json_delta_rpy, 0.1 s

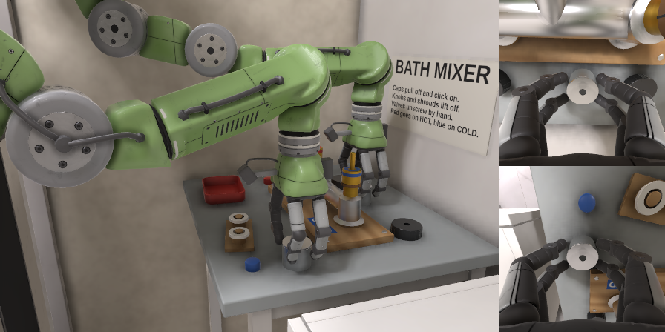R 384 -127 37, 0 0 -100, 0 100 0, 41, tips 19 -28 146, 18 28 146, -18 29 146, -18 -29 147. L 606 65 36, 0 0 -100, -1 100 0, 40, tips 18 28 146, 18 -28 146, -18 -28 147, -18 28 147. Base. Camera 178 -641 341, 24 92 -30, 97 -25 -2

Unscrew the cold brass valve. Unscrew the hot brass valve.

{"right": {"position": {"x": 2.5, "y": 1.7, "z": 13.4}, "rotation": {"roll": 0.2, "pitch": 0.0, "yaw": -1.5}}, "left": {"position": {"x": -0.9, "y": 0.8, "z": 14.1}, "rotation": {"roll": 0.0, "pitch": 0.0, "yaw": -1.0}, "grip": 0.32}}
